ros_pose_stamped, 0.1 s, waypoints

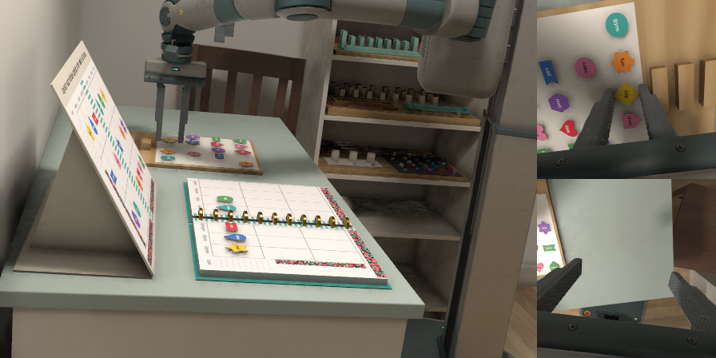R 625 -17 231, 0 0 -100, 0 -100 0, 128. L 670 322 38, 0 0 -100, 97 22 0, 37. Base. Camera 300 2033 478, 8 -96 -28, -99 -12 11
right_pose: {position: {x: 0.6251, y: -0.0166, z: 0.2311}, orientation: {x: 1.000, y: 0.000, z: -0.001, w: 0.001}}
right_gripper: {position: 0.1280}
left_pose: {position: {x: 0.6700, y: 0.3216, z: 0.0381}, orientation: {x: 0.624, y: 0.782, z: 0.001, w: 0.001}}
left_gripper: {position: 0.0368}
base: {forward: 0.0000, left: 0.0000, turn_left: 0.000}

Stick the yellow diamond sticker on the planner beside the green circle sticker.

right_pose: {position: {x: 0.6242, y: -0.0164, z: 0.2318}, orientation: {x: 1.000, y: 0.000, z: -0.001, w: 0.000}}
left_pose: {position: {x: 0.6198, y: 0.4063, z: 0.0581}, orientation: {x: 0.624, y: 0.782, z: 0.001, w: 0.000}}
left_gripper: {position: 0.0325}
base: {forward: 0.0003, left: 0.0005, turn_left: -0.001}
